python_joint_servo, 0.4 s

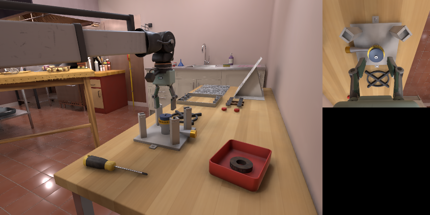R joints 16 92 173 172 0 -92 -16, 824 -226 125, 0 -1 -100, 1 100 -1, 58. Torso joints 638. Base. Camera 239 -508 311, 85 44 -28, 44 -90 -4
arm.servo_j([0.283, 1.602, 0.173, 0.172, -0.005, -1.598, -0.274])
arm.gripper.move(0.058)
torso.move(0.638)
base.move(0.000, 0.000, 0.000)

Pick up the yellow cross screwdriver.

arm.servo_j([0.172, 1.638, 0.131, 0.130, -0.304, -1.548, -0.522])
